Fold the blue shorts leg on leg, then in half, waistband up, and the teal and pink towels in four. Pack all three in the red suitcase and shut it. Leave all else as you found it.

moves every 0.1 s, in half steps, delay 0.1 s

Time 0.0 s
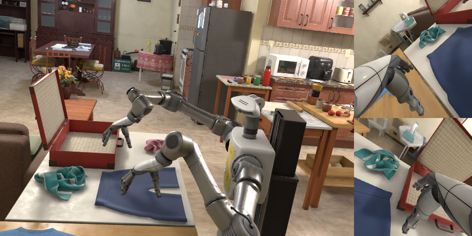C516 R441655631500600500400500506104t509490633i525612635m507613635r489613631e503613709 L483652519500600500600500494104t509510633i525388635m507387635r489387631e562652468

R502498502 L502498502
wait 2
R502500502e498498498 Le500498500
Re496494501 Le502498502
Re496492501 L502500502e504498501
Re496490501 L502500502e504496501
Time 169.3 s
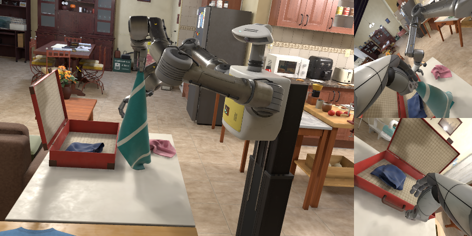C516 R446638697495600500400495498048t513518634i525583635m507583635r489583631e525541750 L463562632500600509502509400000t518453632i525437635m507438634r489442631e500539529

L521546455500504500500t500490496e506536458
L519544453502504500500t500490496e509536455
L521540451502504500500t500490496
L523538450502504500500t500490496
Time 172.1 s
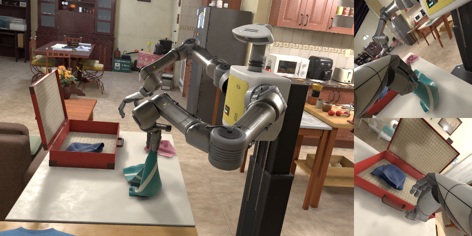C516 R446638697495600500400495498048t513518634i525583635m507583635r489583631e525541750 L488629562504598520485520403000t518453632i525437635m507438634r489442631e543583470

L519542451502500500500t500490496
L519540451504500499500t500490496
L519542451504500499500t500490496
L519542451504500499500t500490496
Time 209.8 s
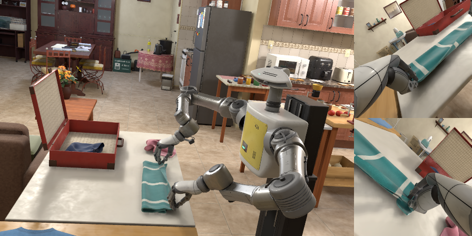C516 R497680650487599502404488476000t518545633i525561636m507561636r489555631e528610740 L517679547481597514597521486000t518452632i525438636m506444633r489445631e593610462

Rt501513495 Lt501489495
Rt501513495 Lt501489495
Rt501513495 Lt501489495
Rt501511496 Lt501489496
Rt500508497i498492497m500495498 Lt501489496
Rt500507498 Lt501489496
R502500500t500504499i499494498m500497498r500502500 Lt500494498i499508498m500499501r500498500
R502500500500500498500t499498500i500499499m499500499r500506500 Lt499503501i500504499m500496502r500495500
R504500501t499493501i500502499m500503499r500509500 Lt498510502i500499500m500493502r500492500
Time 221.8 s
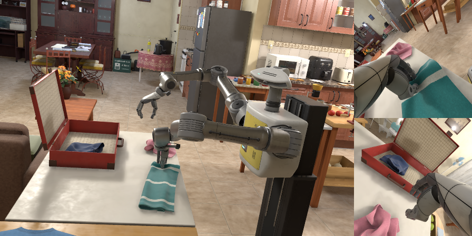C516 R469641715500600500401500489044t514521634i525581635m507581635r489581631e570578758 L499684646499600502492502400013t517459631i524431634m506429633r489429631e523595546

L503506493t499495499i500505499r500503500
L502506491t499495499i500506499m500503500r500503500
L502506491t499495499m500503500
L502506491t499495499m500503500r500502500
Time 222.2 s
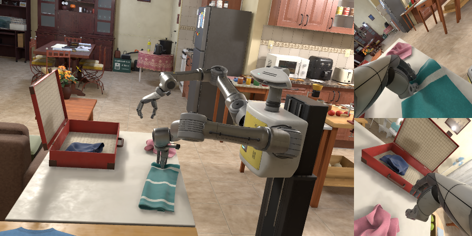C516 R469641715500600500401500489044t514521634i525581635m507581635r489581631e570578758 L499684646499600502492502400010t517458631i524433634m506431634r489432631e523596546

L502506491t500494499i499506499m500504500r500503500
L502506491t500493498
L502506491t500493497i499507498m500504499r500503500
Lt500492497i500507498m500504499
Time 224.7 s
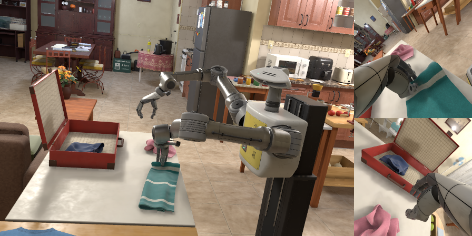C516 R469641715500600500401500489044t514521634i525581635m507581635r489581631e570578758 L499676640500600504492504400006t517457632i525435634m506435634r489437632e524592538

L501446467504500499500t500491497i499507498e512482461
L501446465504500499500t500491497
L503448463504498499500t500491497r500501500
L502450461504498499500t500491497m500503499
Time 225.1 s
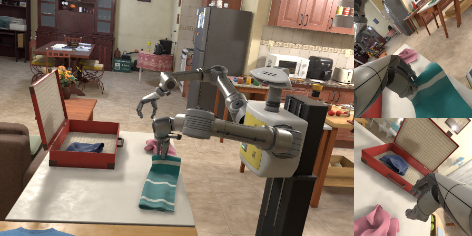C516 R469641715500600500401500489044t514521634i525581635m507581635r489581631e570578758 L499665634500600507492507401006t518457632i524435635m506435634r489437632e527586529

L501454457506498499500t500491497
L500460451506498499500t500491497
L499464447506498499500t500491497e521502451
L499466445506498499500t500491497i499508498m500503499e523504450
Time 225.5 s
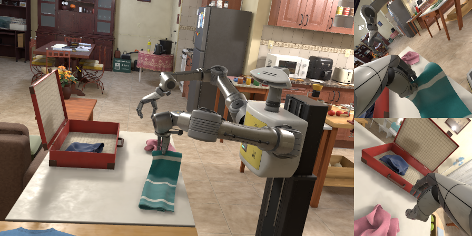C516 R469641715500600500401500489044t514521634i525581635m507581635r489581631e570578758 L498655625500599511494511401006t518457632i524435635m507435634r489438632e532584518

L501468445508498498500t500491497r500501500e524506450
L501472443508498498500t500490497
L498474441508498498500t500490496m500504499
L498478441508498498500t500490496i499508497r500501500
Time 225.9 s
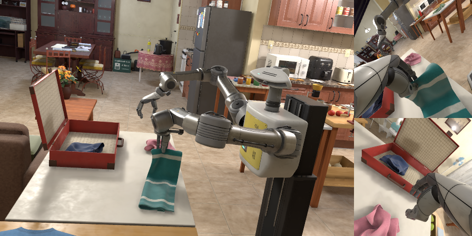C516 R469641715500600500401500489044t514521634i525581635m507581635r489581631e570578758 L498648613500599517496517401005t517457632i524436635m507435634r489439632e538585506

L500482439508500498500t500490496
L499488437508498498500t500490496e530522455
L497496437508498498500t500490496e528522459
L497502437508498498500t500490496e530528459
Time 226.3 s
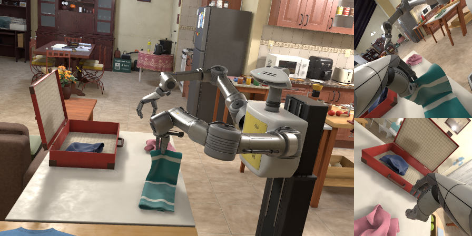C516 R469641715500600500401500489044t514521634i525581635m507581635r489581631e570578758 L497645600500597523497523403005t517457632i524436635m507436634r489439632e545589495

L497508437508498498500t500490496e532534459
L498514439508498500500t500490496e528534466
L498520441508498500500t500490497e527532470
L496526442508498498500t500490497
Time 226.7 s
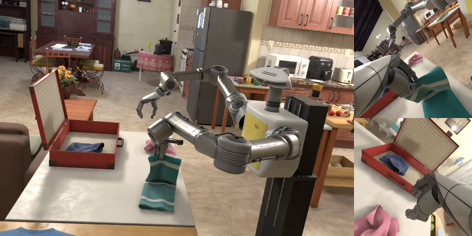C516 R469641715500600500401500489044t514521634i525581635m507581635r489581631e570578758 L496646588500596529498529404005t518457632i524436635m507436634r489440632e552595486

L497528444506498499500t500490497
L497530445506498499500t500489496i499508497m499504499r500501500
L497532445508498500500t500489496
L499536447508500500500t500489496
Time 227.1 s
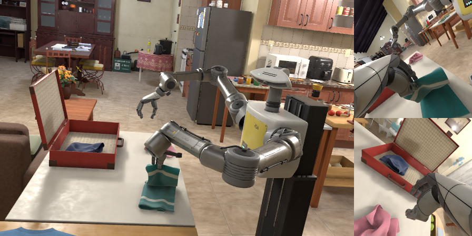C516 R469641715500600500401500489044t514521634i525581635m507581635r489581631e570578758 L495652576500594534500534406004t518457632i524436635m507436635r489440632e558602480

L500538449508498500500t500489496e521534483
Re494500499 L499540453508498498500t500489496e516532489
L500546459508498498500t500489496i499509497e513540493
L501548463506500501500t500489496e511540496
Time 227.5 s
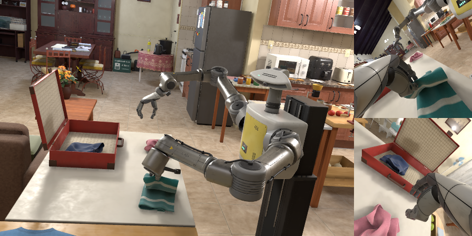C516 R469641715500600500401500489044t514521634i525581635m507581635r489581631e570579758 L494660566499592539501539408004t518457632i524436635m506436635r489440632e564610476

L502548469506500501500t500489496e508540498
L499536476504498499500t500489496m500504498
L500530482502498500500t500489496
L502520487502500500500t500489496
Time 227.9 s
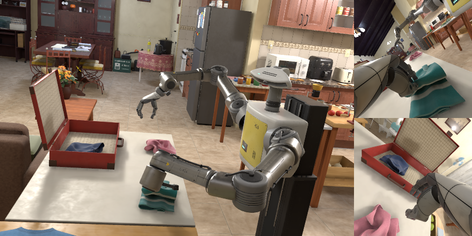C516 R469641715500600500401500489044t514521634i525581635m507581635r489581631e570578758 L494670559499590544502544410004t518457632i525436635m506436635r489440632e566618475

L503510493t500489496
Lt500489496
Lt500489496
Lt500489496
Lt500489496
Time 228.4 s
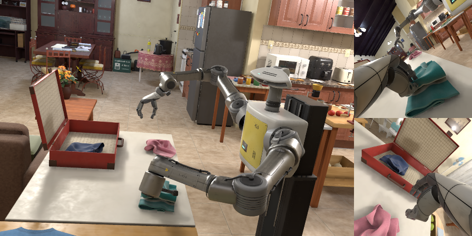C516 R469641715500600500401500489044t514521634i525581635m507581635r489581631e570578758 L494673557499589545502545411004t518457632i525436635m506437635r489440632e567620475

Lt500489496
L502496500t500489496
L502488512t500489496
L503480526496500501500t500489496
L504468538492502502500t500489496
L506458548492502502500t500489496m500504499
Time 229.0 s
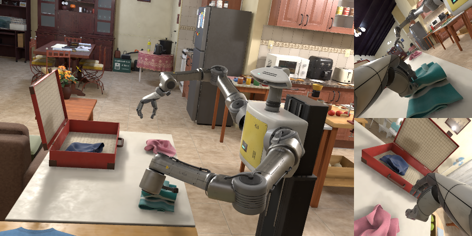C516 R469641714500600500401500489044t514521634i525581635m507581635r489581631e570578758 L494671560499590544502544410004t518457632i525436635m506437635r489440632e566618475

L506452550490502500500t500489496e474454513
L505448546490502500500t500489496e473448516
L504444538488502500500t501489496
L504442532488504500500t501488496r500501500
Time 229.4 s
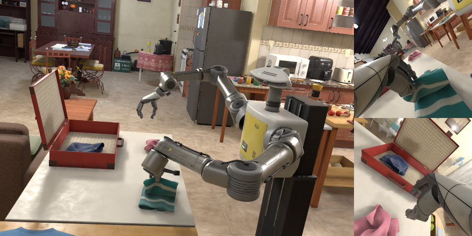C516 R469641715500600500401500489044t514521634i525581635m507581635r489581631e570577758 L494662570500593537501537407004t517457633i525437635m506437635r489440632e561609478

L505436525488504500500t501488496m500504498
L506434519488502500500t501488495e483446518
L505432513486502501500t501488495e486440519
L504430509486502501500t501488496e489444518
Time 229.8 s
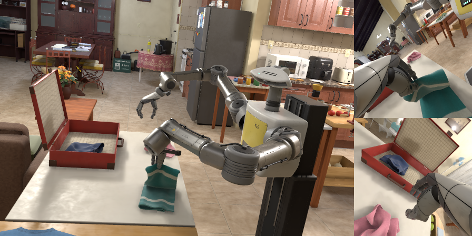C516 R469641715500600500401500489044t514521634i525581635m507581635r489581631e570577758 L495649576500596528499528404004t517457633i524437635m506437635r489441632e557598481

L504430507488502500500t501488496m500504499e491448518
L503432505490500500500t501488496
L502432500490500500500t501488495
L502434491490500500500t501487495i499509497
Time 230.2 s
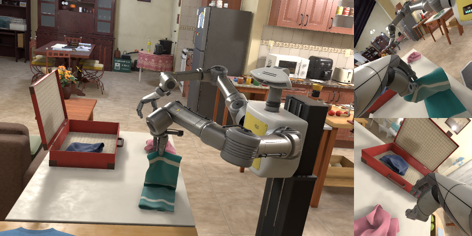C516 R469641715500600500401500489044t514521634i525581635m507581635r489581631e570578758 L495635577500598518498518402004t517457633i524437635m506438635r489441632e556586485

L501436484492500502500t501487495
L500436478494502501500t501487495
L499444476496502499500t501487495r500501499e504472507
L499456476496500499500t501487495
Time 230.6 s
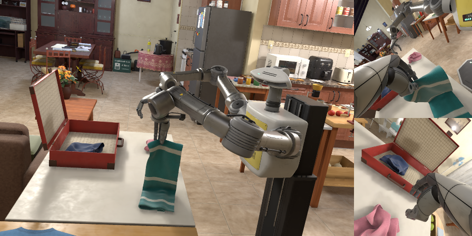C516 R469641715500600500401500489044t514521634i525581635m507581635r489581631e570578758 L495621574500599512497512401003t517457633i525437635m506438635r489441632e557579486

L500468480t501487495
L501476485t501487495
L502486491t501487495
Lt501487495
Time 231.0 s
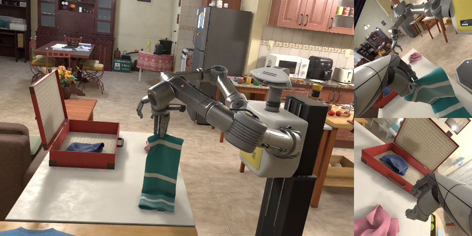C516 R469641715500600500401500489044t514521634i525581635m507581635r489581631e570578758 L494614570500599511497511401003t517457633i525437635m506438635r489442631e558575486

Lt501487495
Lt501487495
Lt501487495
Lt501487495
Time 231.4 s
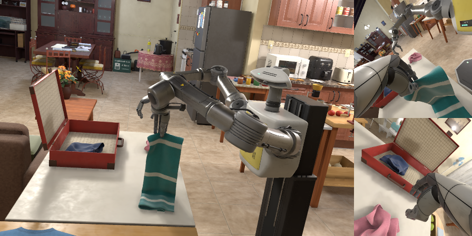C516 R469641715500600500401500489044t514521634i525581635m507581635r489581631e570578758 L494613570500599511497511401003t517457633i525437635m506438635r489442631e558575486

Lt501487495
Lt501487495
L502496498t501487495
L503484493t501487495
L502470489t501487495
L503456485t501487495
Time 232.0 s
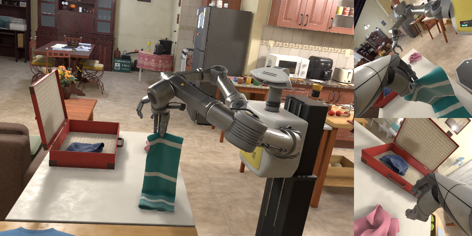C516 R469641715500600500401500489044t514521634i525581635m507581635r489581631e570578758 L494612570500599511497511401003t517457633i525437635m506438635r489442631e558574486

L502446481t501487495
L502442479t501487495e504478507
L500442480t501487495e502472512
L502440481t501487495
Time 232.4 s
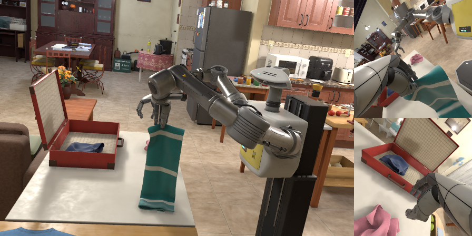C516 R469641715500600500401500489044t514521634i525581635m507581635r489581631e570578758 L494601566500599511497511401003t517457633i525437635m506438635r489442631e560571487

L502440479t501487495
L502442479t501487495
L500442480t501487495
L501448484t501487495
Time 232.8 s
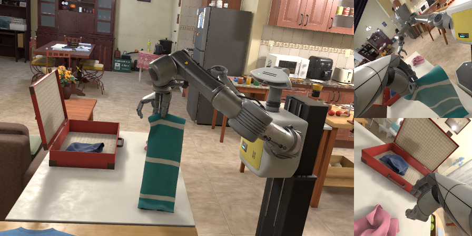C516 R469641715500600500401500489044t514521634i525581635m507581635r489581631e570578758 L494589562500599511497511401003t517457633i525437635m506438635r489442631e561566488

L503456485t501487495
L504466489t501487495
L502476491t501487495e498486511
L503486495t501487495
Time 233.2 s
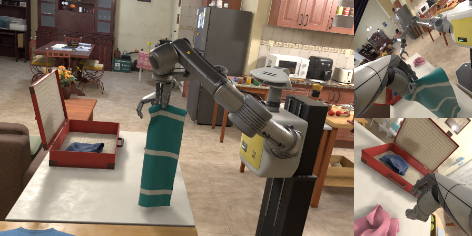C516 R469641715500600500401500489044t514521634i525581635m507581635r489581631e570578758 L494580559500599511497511401003t517457633i525437635m506438635r489442631e560563490

Lt501487495
Lt501487495
Lt501487495
Lt501487495
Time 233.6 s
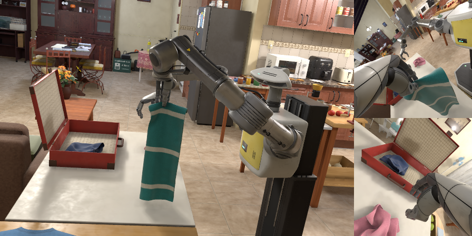C516 R469641715500600500401500489044t514521634i525581635m507581635r489581631e570578758 L494578559500599511497511401003t517457633i525437635m506438635r489442631e561562491

Lt501487495
Lt501487495
Lt501487495
Lt501487495
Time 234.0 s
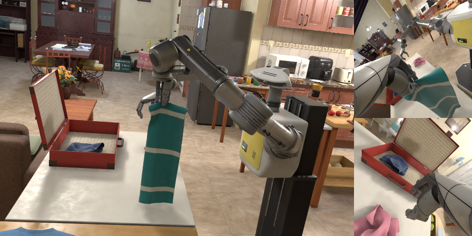C516 R469641715500600500401500489044t514521634i525581635m507581635r489581631e570578758 L494578559500599510497510401003t517457633i525437635m506438635r489442631e561562491

Lt501487495
Lt501487495
Lt501487495
Lt501487495
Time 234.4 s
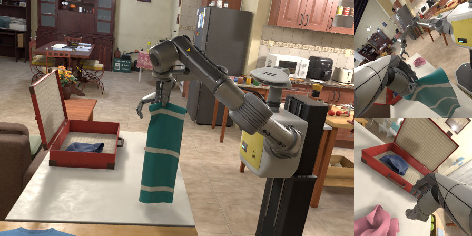C516 R469641715500600500401500489044t514521634i525581635m507581635r489581631e570578758 L494578559500599510497510401003t517457633i525437635m506438635r489442631e561562491

Lt501487495
Lt501487495
Lt501487495
Lt501487495
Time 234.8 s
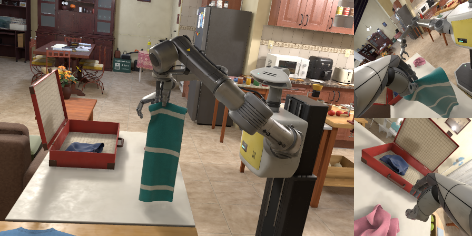C516 R469641715500600500401500489044t514521634i525581635m507581635r489581631e570578758 L494578559500599510497510401003t517457633i525437635m506438635r489442631e561562491

Lt501487495
Lt501487495
Lt501487495
Lt501487495
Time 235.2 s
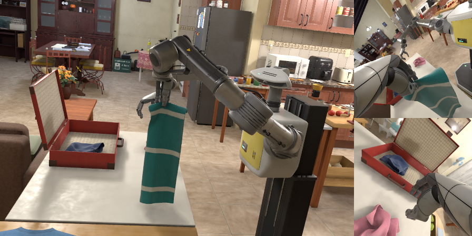C516 R469641715500600500401500489044t514521634i525581635m507581635r489581631e570578758 L494578559500599511497511401003t517457633i525437635m506438635r489442631e561562491

Lt501487495
Lt501487495
Lt501487495
Lt501487495
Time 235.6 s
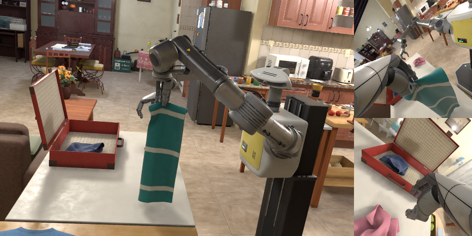C516 R469641715500600500401500489044t514521634i525581635m507581635r489581631e570578758 L494578559500599510497511401003t517457633i525437635m506438635r489442631e561562491

Lt501487495
Lt501487495
Lt501487495
Lt501487495
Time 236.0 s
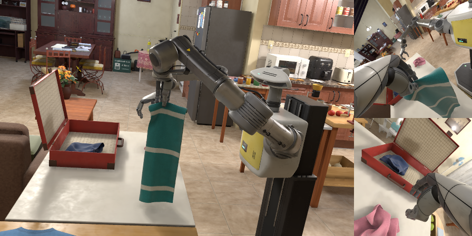C516 R469641715500600500401500489044t514521634i525581635m507581635r489581631e570578758 L494578559500599511497511401003t517457633i525437635m506438635r489442631e561562491

Lt501487495
Lt501487495
Lt501487495
Lt501487495
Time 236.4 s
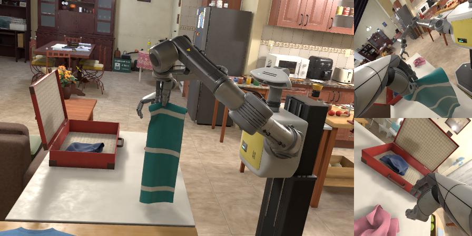C516 R469641715500600500401500489044t514521634i525581635m507581635r489581631e570578758 L494578559500599511497511401003t517457633i525437635m506438635r489442631e561562491

Lt501487495
Lt501487495
Lt501487495
Lt501487495
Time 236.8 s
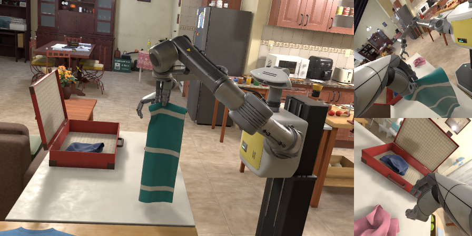C516 R469641715500600500401500489044t514521634i525581635m507581635r489581631e570578758 L494578559500599511497511401003t517457633i525437635m506438635r489442631e561562491

Lt501487495
Lt501487495
Lt501487495
L502500502t501487495
L502504512t501487495
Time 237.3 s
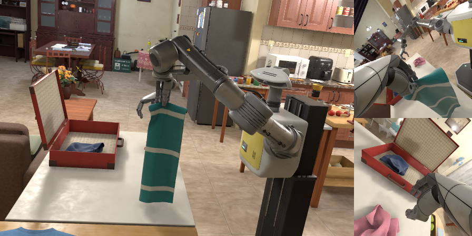C516 R469641715500600500401500489044t514521634i525581635m507581635r489581631e570578758 L494578559500599511497511401003t517457633i525437635m506438635r489442631e561562491

L503510526t501487495
L505516536t501487495
L505520542t501487495
L505522542t501487495
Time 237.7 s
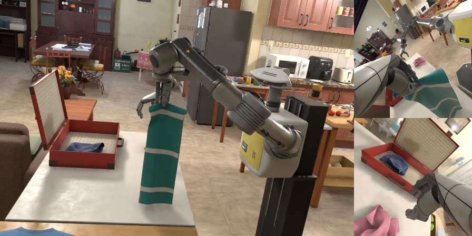C516 R469641715500600500401500489044t514521634i525581635m507581635r489581631e570578758 L494580564500599510497510401003t517457633i525437635m506438635r489442631e559562492

L505522542t501487495
L506524540t501487495e488500511
L506526540t501487495
L506526540t501487495
